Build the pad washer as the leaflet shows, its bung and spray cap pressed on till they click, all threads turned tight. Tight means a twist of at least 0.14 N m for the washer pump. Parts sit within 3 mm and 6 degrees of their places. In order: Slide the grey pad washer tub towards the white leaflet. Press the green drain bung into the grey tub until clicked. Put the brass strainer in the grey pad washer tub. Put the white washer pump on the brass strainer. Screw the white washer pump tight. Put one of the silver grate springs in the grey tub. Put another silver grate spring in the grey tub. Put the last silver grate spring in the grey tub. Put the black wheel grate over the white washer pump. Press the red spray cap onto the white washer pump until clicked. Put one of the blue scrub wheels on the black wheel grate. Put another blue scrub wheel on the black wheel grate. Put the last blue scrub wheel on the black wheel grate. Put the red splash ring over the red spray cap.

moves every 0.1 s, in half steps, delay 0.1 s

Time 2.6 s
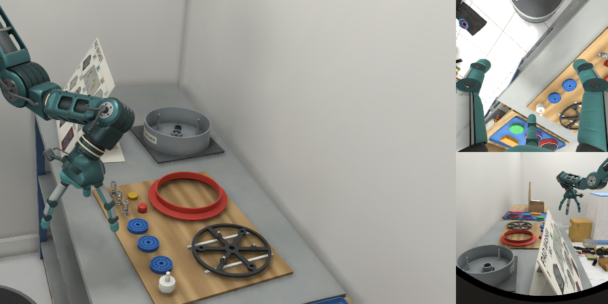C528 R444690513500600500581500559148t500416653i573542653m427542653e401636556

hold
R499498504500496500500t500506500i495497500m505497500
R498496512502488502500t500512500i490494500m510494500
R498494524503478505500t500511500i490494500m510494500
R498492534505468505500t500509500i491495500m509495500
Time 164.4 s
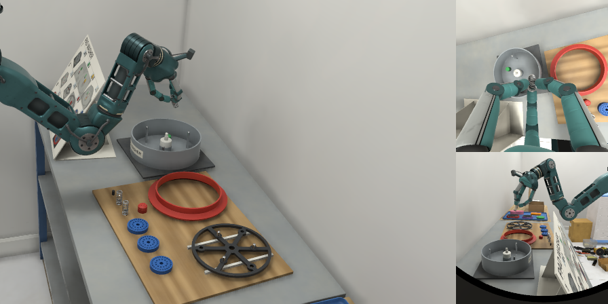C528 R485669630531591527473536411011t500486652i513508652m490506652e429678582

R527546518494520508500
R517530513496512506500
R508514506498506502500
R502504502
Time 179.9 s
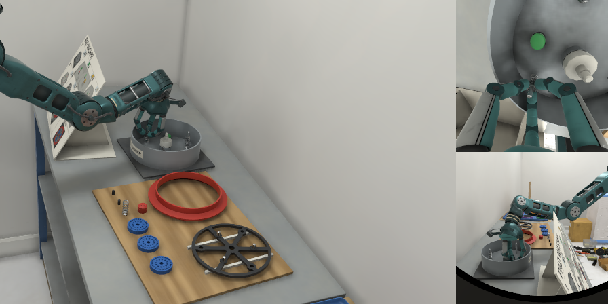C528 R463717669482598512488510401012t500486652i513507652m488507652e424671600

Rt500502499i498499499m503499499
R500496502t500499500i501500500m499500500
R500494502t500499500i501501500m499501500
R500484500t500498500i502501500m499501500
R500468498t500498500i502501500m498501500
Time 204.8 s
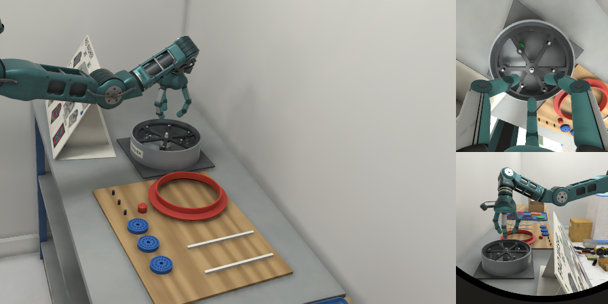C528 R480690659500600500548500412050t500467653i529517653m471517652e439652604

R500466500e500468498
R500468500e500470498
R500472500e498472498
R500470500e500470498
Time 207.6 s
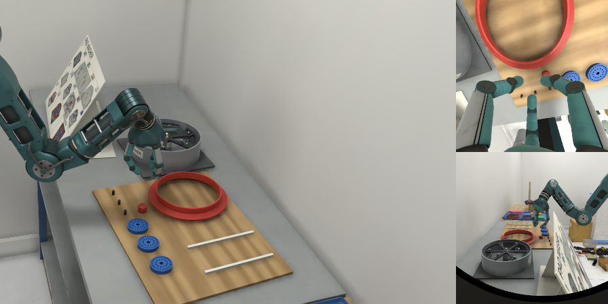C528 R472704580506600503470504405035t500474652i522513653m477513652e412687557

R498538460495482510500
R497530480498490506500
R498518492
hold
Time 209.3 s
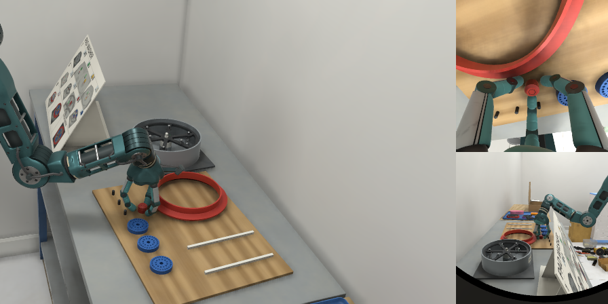C528 R472726574500600499468499405035t500474652i522513653m477513652e405690555

R500500500
Rt500502500i497498500m502499500
Rt500507500i495497500m507496500
Rt500509500m508495500
Rt500504500i495497500m504498500
Rt500504500i495497500m504498500
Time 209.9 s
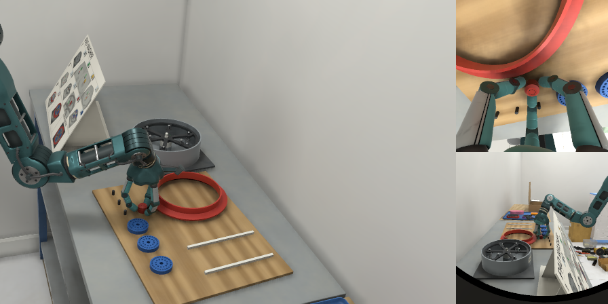C528 R472726574500600499468499405023t500481652i518511653m483510653e405690555

Rt500502499i495497498m504498498
Rt500506497i491495495m509495495
hold
R500498500
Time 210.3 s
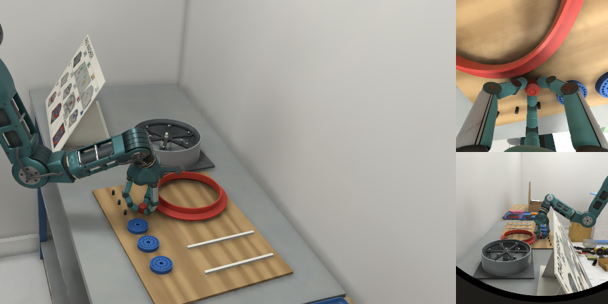C528 R472726574500600499468499405021t500482652i517510653m484509652e405690555

R500486500m507496497
R500472500i493496496
R500452500
R500436502
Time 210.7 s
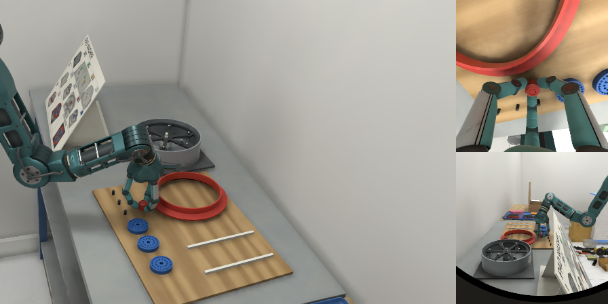C528 R472721574500600499468499405021t500482652i517510652m484509652e407689555

R500430504500502500500
R503432514500506500500
R505450546500520500500
R507472580500534500500
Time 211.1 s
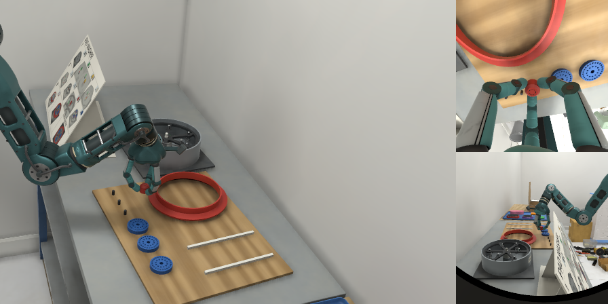C528 R473706577500600499464500407021t500482652i517510652m484509652e413687558

R508492606500532500500
R511502620502520500500t500506498i492495496m508494496
R511496624502496500500t500507497i490494495m510494495
R511484624500470498500t500508497i489494495m511493495
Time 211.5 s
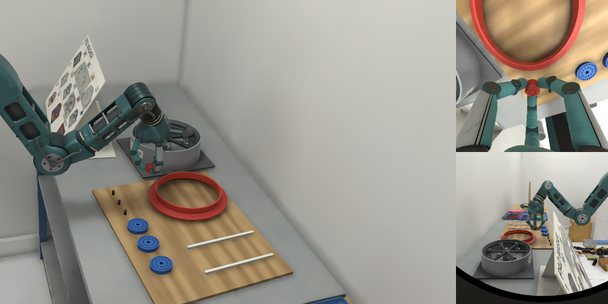C528 R474705601500600500448499415020t500482652i517510652m484509652e415684570

R511474620500452498500
R511470618502442500500
R511472618502440500500m510493494
R511478618502446500500
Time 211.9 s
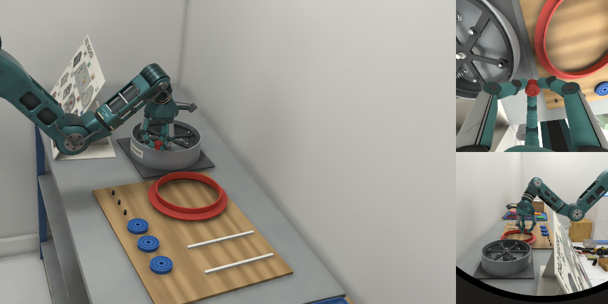C528 R477699627500600499482499402020t500482652i516509652m484509652e425672584

R511492616502460500500
R510508608502474500500
R507524588502486500500
R506532564
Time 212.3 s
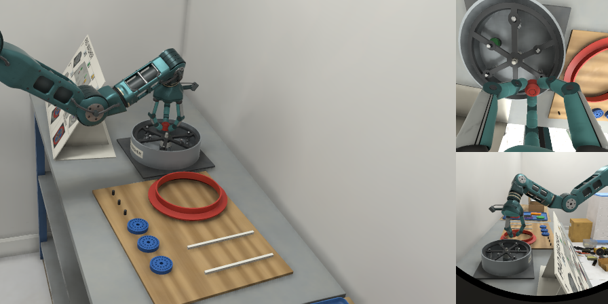C528 R479699652500600499509499400020t500482652i516509652m484509651e431658598

R506534538
R505528518
R502516504t500508496m510493495
hold
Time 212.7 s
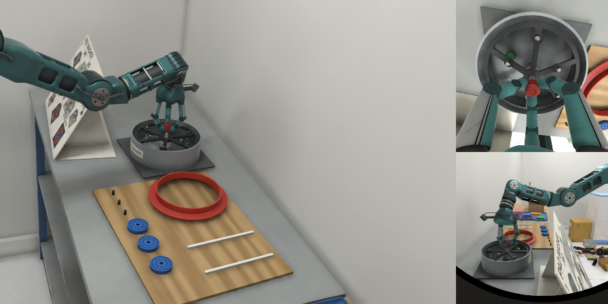C528 R480705659500600499510499400020t500482652i516509652m484509651e431655600

R500502498502500500500m510493495
Rm510493495
Rm510493495
R500504500502500496500m510493495
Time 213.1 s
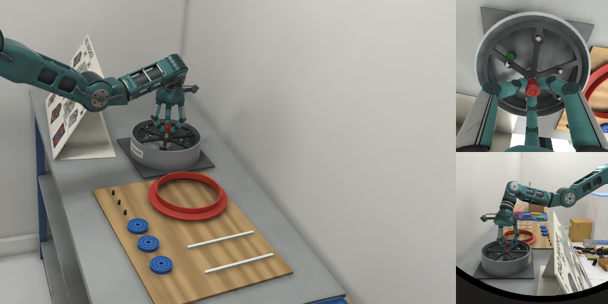C528 R480706659500600500510500400020t500482651i516509652m484509652e431656600

R500510500506498496500m510493495
R500512500504498498500m510493495
R502512500m510492495
R500514500m510492495
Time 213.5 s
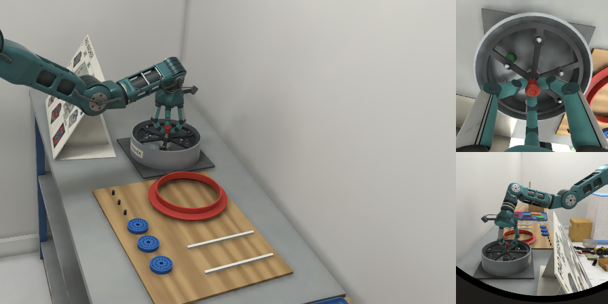C528 R480708659502600503511502401020t500482651i516509652m484509652e430658599

R500514500m510492495
R500514500m510492495
Rm510493495
Rm510493495
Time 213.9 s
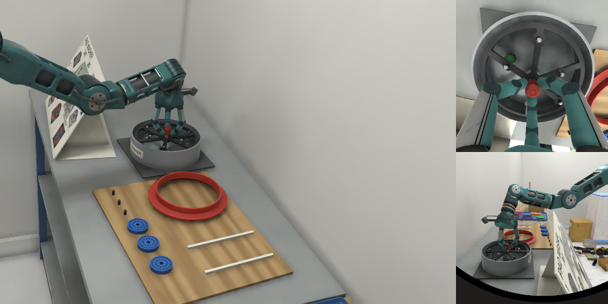C528 R480708659502600503511503401020t500483651i516509652m484509651e430658599

R500512500m510493495
Rt500510495i486492493m513490493
R500518500494502500500t500519489i475485483m524484484
R500526500492502498500t500527483i466480473m533479474
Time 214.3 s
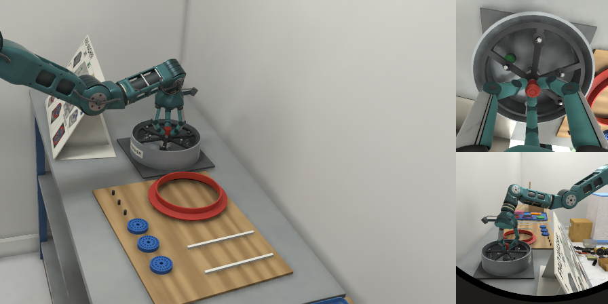C528 R480709659502600502510502401019t500483651i516509652m484509651e430657599

R500522502494500498500m534479473
R500520500m534479472
R500526498m534479472
R500532498m534479472
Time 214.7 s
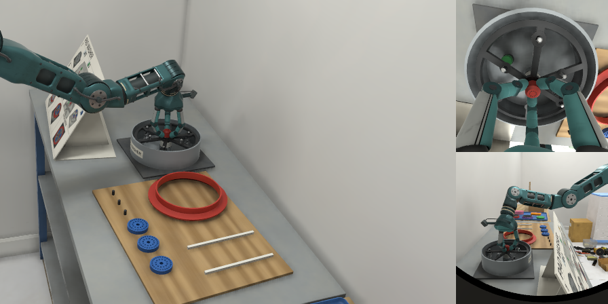C528 R480711659503600499510499401017t500484650i515509651m484509651e430656600

R500536498
R500538498
R500540498
R500542498
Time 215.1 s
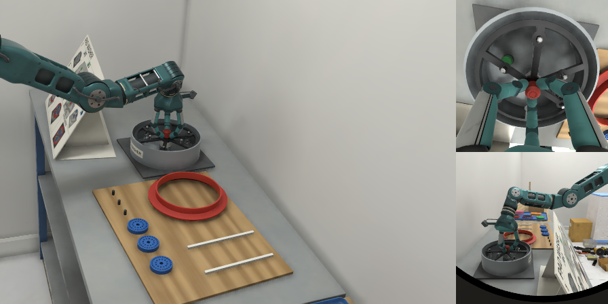C528 R480712660504600500510499401017t500485649i515508650m484509650e430656600

hold
Ri467481474m535480474
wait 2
R500520496t500513494i482489490m519489490
R500504496t500501500i499500500m501500500
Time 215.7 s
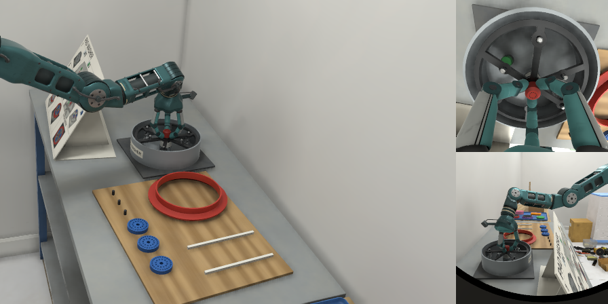C528 R480712659504600500510499401017t500485649i514508650m484509650e430657600

R500502498t500499500i501500500m499500500
R500498498t500499499
R498486496t500498499i501501499m500500499
R500470496t500498499i501501499m499501499
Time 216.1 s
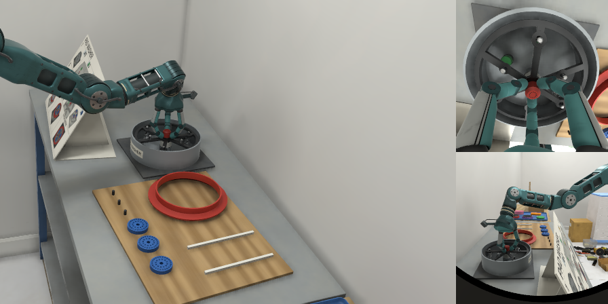C528 R480711659503600498510498401022t500482650i517510651m482511651e429657600

R500452494500502500500t500490501i509505501m492505501
R499440482500506500500t500481502i516509501m485508502
R495446450500514500500t500480502i517510502m484509502
R493462418500524502500t500487501m489506501
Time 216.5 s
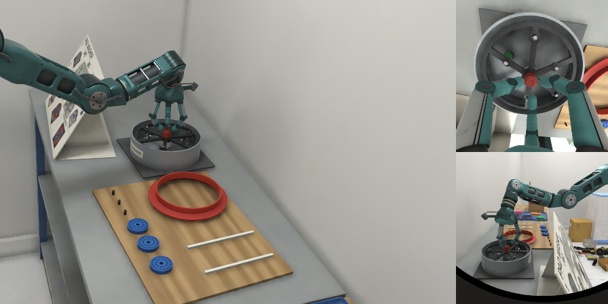C528 R480700656503600499507498400047t500468652i527516652m473516652e429660597

R492482398500530502500
R494498392498530502500
R492508390498530502500
R491510390498532502500
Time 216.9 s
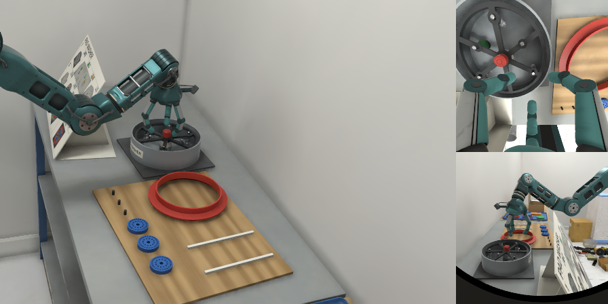C528 R478697634502600499485499401065t500459652i535520652m465520652e425672585

R491510390498532502500
R492510390498532502500
R492510390498532502500
R492510392498530502500
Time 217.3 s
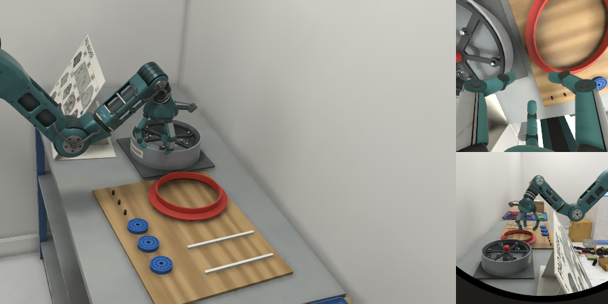C528 R476699610501600498462499408065t500459652i535520652m465520652e419681572

R492510392498530502500
R492510392500532500500
R492510392500532500500
R492510392498530500500
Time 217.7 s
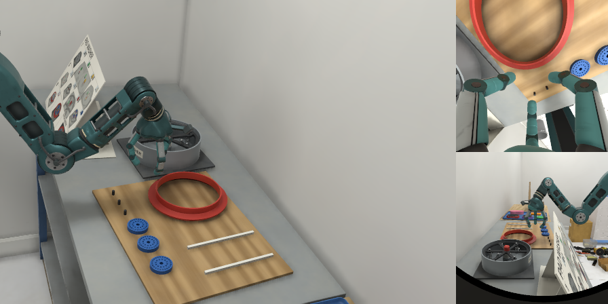C528 R474701586500600499441499420065t500459652i535520652m465520652e414686561

R492514394498530502500
R492518396498530502500
R493526410500526500500
R496532430500520500500
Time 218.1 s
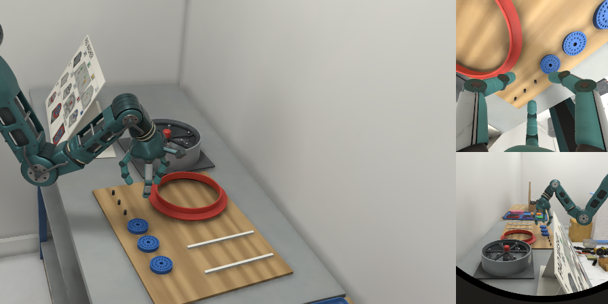C528 R472704563499600499424498435065t500459652i535520652m465520652e408689552

R497532456498512500500
R499528478498506500500
R500518492
hold
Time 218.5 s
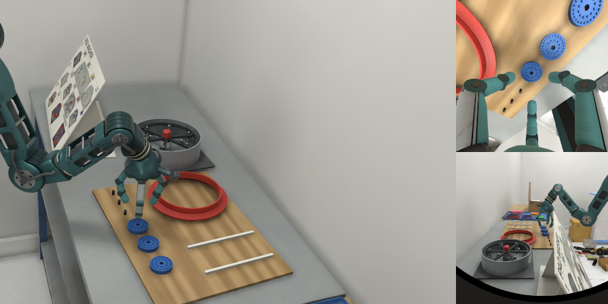C528 R471711554498600499419498442065t500459652i535520652m465520652e404690551

hold
hold
R500512502500506498500
R500530502500510498500
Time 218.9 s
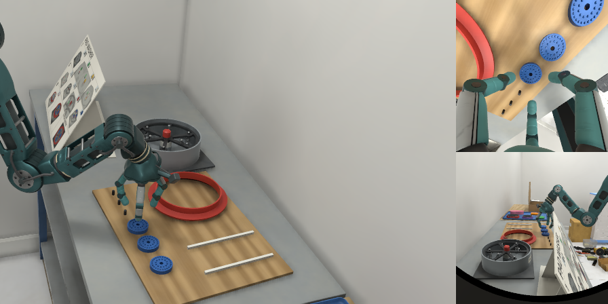C528 R472712554499600499418499443065t500459652i535520652m465520652e403691551

R500548504502512498500
R500558504502514498500
R500552502
R500538500
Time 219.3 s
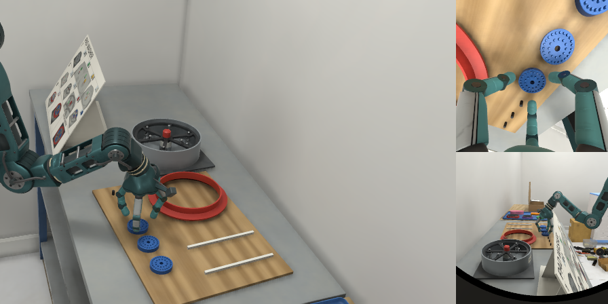C528 R472723555500600500413500450065t500459652i535520652m465520652e397693552

R500520500
hold
hold
Rt500502500i498499500m502499500
Rt500508500i496498500m504498500
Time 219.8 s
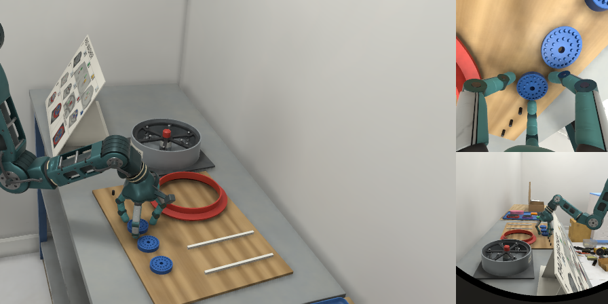C528 R472726555500600500413500450065t500459652i535520652m465520652e396693552

Rt500509500
Rt500504500i496498500m504498500
Rt500503500i496498500m504498500
Ri496498500m504498500
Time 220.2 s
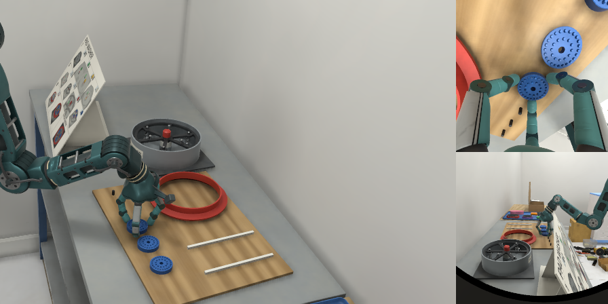C528 R472726555500600500413500450053t500467652i531518653m469518652e396693552

Ri497498499
Rt500508498i489494497m510494497
Rt500514495i481489493m518490493
Rt500516494i479488491m520488491
R500498500
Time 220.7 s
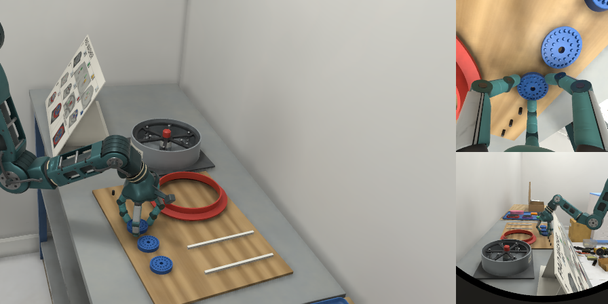C528 R472726555500600500413500450049t500469652i529517652m471517652e396693552

R500486500
R500470500
R500452500
R500438500
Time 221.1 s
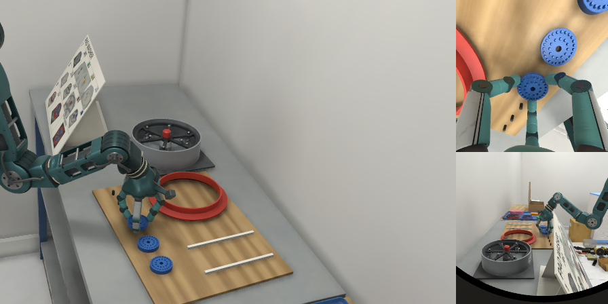C528 R471720555500600500413500450049t500469652i529517652m471517652e398692552

R500428502
R501428510500498500500
R508436538500492500500
R516448567500486502500
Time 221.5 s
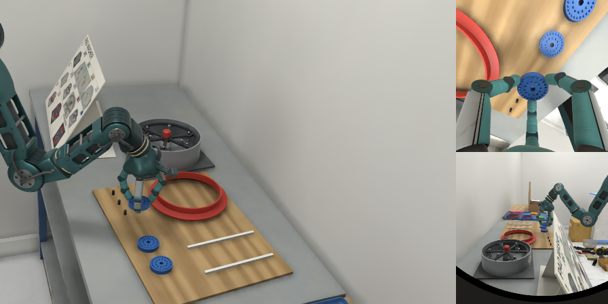C528 R472704558501600500415501448049t500469652i529517652m471517652e407690552

R519464589500482502500
R520480599500480500500
R522488601500480500500
R522492603502482500500
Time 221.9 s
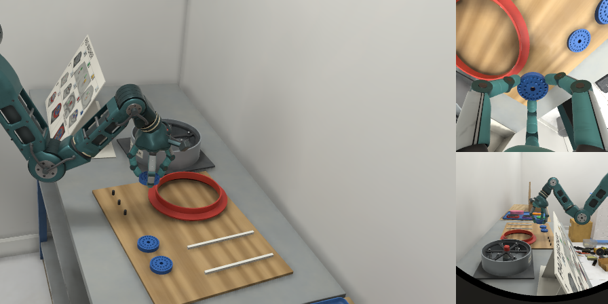C528 R477699579500600499423499436049t500469652i529517652m471517652e415685560

R522494603502484500500
R522496601502484498500
R520496601502486498500
R520494603500488500500
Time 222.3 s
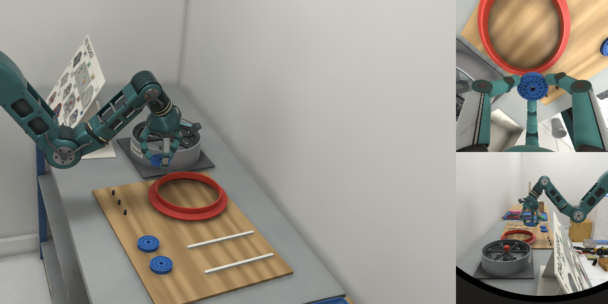C528 R481698602500600500431500427049t500469652i529517652m471517652e420681571

R522494603500488500500
R522494601502490500500
R522494601502492498500
R522496601502492498500
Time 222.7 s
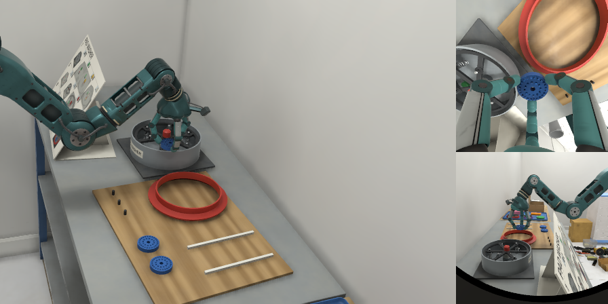C528 R486697625500600499437500422049t500469652i529517652m471517652e426672583

R520500599
R520504597502496500500
R519514583502496498500
R516522565502498498500
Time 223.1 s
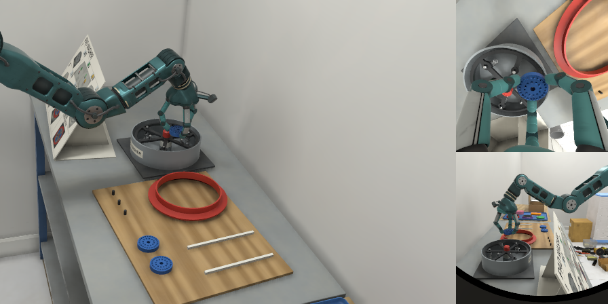C528 R490698645500600500440500420049t500469652i529517652m471517652e430662594

R510526541
R507524520
R502516506
hold
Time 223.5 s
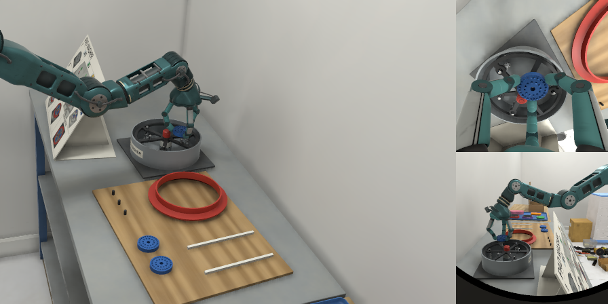C528 R492703652500600500440500420049t500469652i529517652m471517652e430658598

hold
hold
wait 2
R502498498
hold
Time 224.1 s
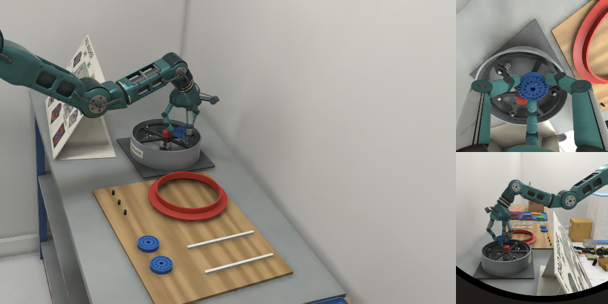C528 R492703652500600500440501420049t500469652i529517652m471517652e430659597

R502500500
hold
hold
R500510502500498500500
R502522504
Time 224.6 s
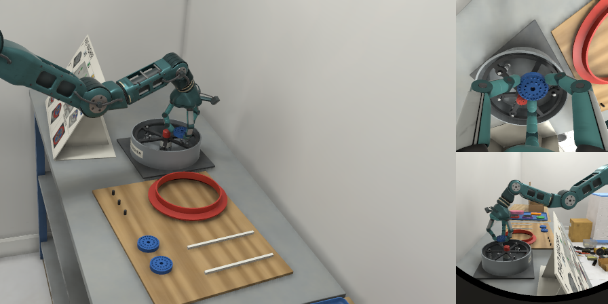C528 R492703652500600500441501420049t500469652i529517652m471517652e430658597

R500524502
R500518502
R500516500
R500512500
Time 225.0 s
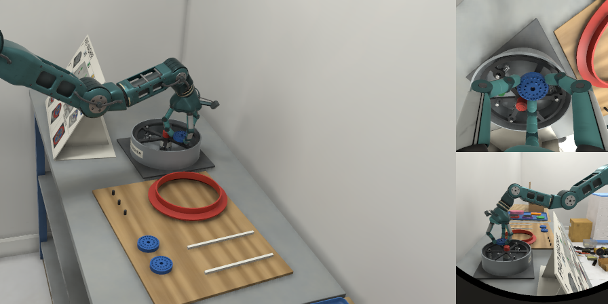C528 R492708652500600500441500419049t500469652i529517652m471517652e430659597

R500514498
R500514500
R500510500
hold
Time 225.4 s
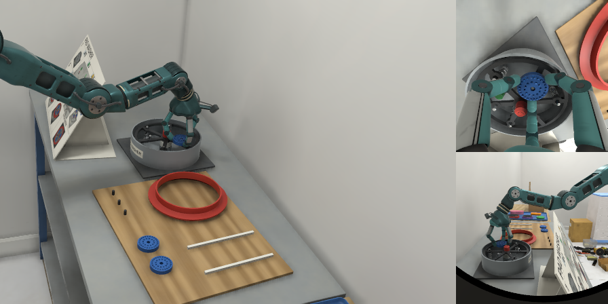C528 R492711652500600500441500419049t500469652i529517652m471517652e430659597

hold
hold
R500498500498500500500t500507498i490494497m510494497
Rt500501500i499500500m501500500
R500496500t500499500i501500500m499500500
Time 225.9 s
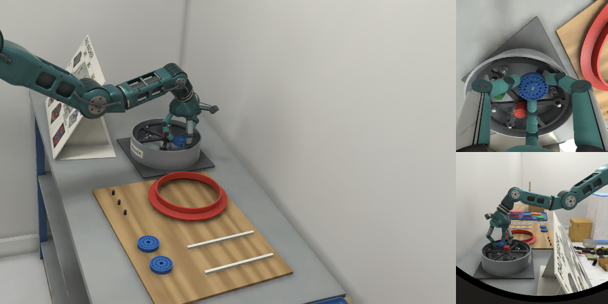C528 R492711652500600500441500419050t500469652i530517652m471517652e430659597

R500494500t500498500i501501500m499501500
R500484500t500498500i501501500m499501500
R500470498t500498500i502501500m498501500
R500452494t500494500i505503500m495503500
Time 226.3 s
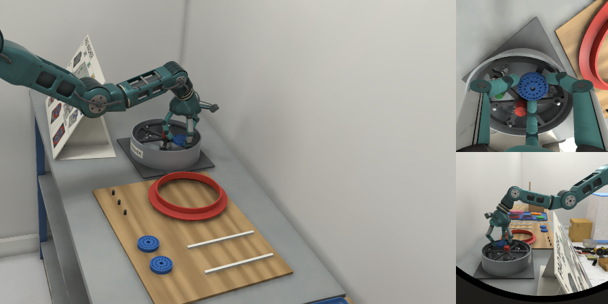C528 R492708652500600500441500419054t500466652i531518652m469518652e430658598

R499442484t500494500i504502500m496502500
R495446454500504500500t500495500
R491460422500510502500
R490480402500512502500t500499500
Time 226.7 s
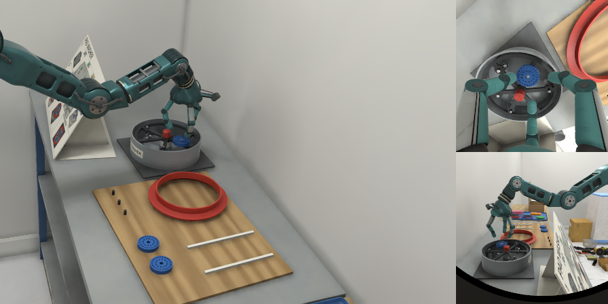C528 R492697645501600500439500421064t500460652i535520653m465520652e430662593

R490496394500512502500
R488506393498514502500
R488510393498514500500
R490512392498514500500
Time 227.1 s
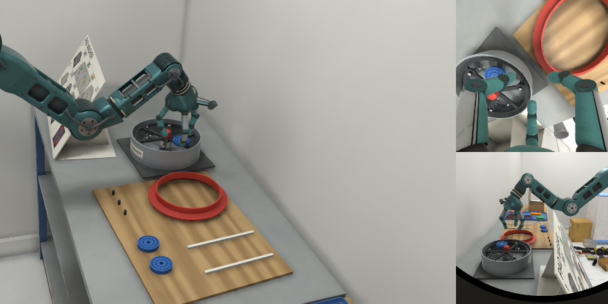C528 R489696622500600500432501427065t500459652i535520652m465520652e426673580

R490510392498516502500
R490508392498518502500
R490510392498520502500
R488510393498520500500
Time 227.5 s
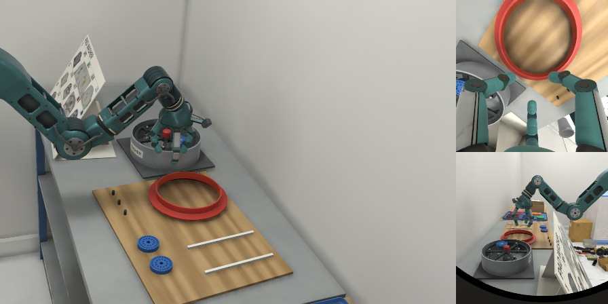C528 R487698598500600500423500436065t500459652i535520652m465520652e422680569

R488510393498520500500
R490508394500522500500
R490508394500524500500
R490508394498524502500
